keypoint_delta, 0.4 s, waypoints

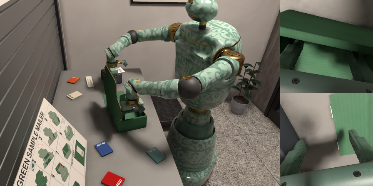R -142 728 1261, 1 100 1, 37 0 -93, 75. L -11 758 925, 0 100 4, -93 1 -36, 75. Base. Camera 790, 2 53 85, 100 -5 0

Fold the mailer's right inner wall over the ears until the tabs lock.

R499501500501499500501499500 L500499501497499506497499506 B500500500
